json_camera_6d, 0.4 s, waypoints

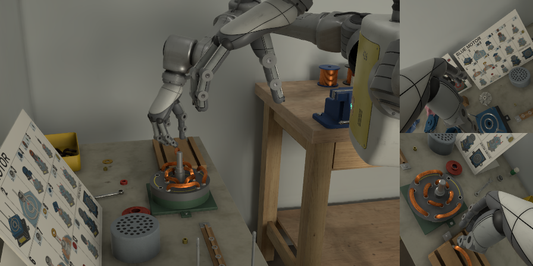R -61 14 1240, 30 79 53, -74 54 -40, 16, tips 16 35 135, 26 66 136, 7 67 135, -11 43 71. L 59 -55 693, 0 94 35, 97 -8 22, 104, tips 9 10 133, 25 -112 135, 6 -113 135, -11 -113 131. Base. Camera 566, 0 -94 -35
{"right": {"position": [-0.061, 0.014, 1.240], "rotation": [0.603, 0.278, -0.747, -0.741, 0.542, -0.396], "gripper": 0.016, "thumb": [0.016, 0.035, 0.135], "index": [0.026, 0.066, 0.136], "middle": [0.007, 0.067, 0.135], "ring": [-0.011, 0.043, 0.071]}, "left": {"position": [0.059, -0.055, 0.693], "rotation": [-0.239, -0.342, 0.909, 0.971, -0.083, 0.224], "gripper": 0.104, "thumb": [0.009, 0.010, 0.133], "index": [0.025, -0.112, 0.135], "middle": [0.006, -0.113, 0.135], "ring": [-0.011, -0.113, 0.131]}, "base": [0.000, 0.000, 0.000]}

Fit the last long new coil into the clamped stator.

{"right": {"position": [-0.071, 0.026, 1.323], "rotation": [0.198, 0.344, -0.918, -0.914, 0.402, -0.047], "gripper": 0.016, "thumb": [0.016, 0.035, 0.135], "index": [0.026, 0.066, 0.136], "middle": [0.007, 0.067, 0.135], "ring": [-0.011, 0.043, 0.072]}, "left": {"position": [0.059, -0.055, 0.694], "rotation": [-0.239, -0.340, 0.909, 0.971, -0.082, 0.224], "gripper": 0.104, "thumb": [0.009, 0.010, 0.133], "index": [0.025, -0.112, 0.135], "middle": [0.006, -0.113, 0.135], "ring": [-0.011, -0.113, 0.131]}, "base": [0.000, 0.000, 0.000]}
